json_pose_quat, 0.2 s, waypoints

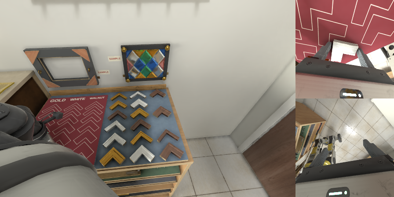R 273 -374 360, 0 0 -100, 0 -100 0, 110. L 81 487 43, 0 0 -100, -8 -100 0, 82. Base. Head 35 43. Camera 108 48 545, 60 42 -68, 57 -82 0
{"right": {"position": [0.273, -0.374, 0.360], "rotation": [0.001, -1.000, 0.000, 0.000], "gripper": 0.110}, "left": {"position": [0.081, 0.487, 0.043], "rotation": [0.001, 0.999, -0.039, -0.001], "gripper": 0.082}, "base": [0.000, 0.000, 0.000], "head": [0.611, 0.749]}

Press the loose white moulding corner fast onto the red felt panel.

{"left": {"position": [0.082, 0.486, 0.044]}}
